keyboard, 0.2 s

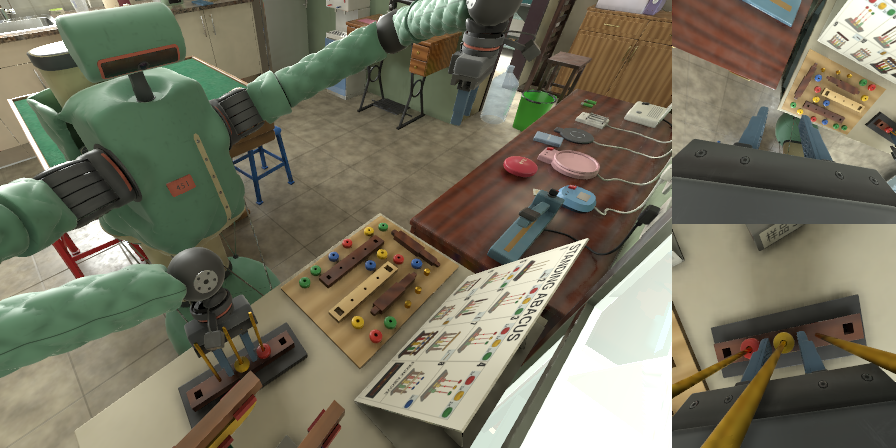R -185 621 256, 22 93 -31, -81 0 -58, 37. L 267 310 651, 0 100 0, -58 0 -81, 44. Camera 675, 0 70 71, 100 0 0

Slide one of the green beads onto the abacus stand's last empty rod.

R> r7
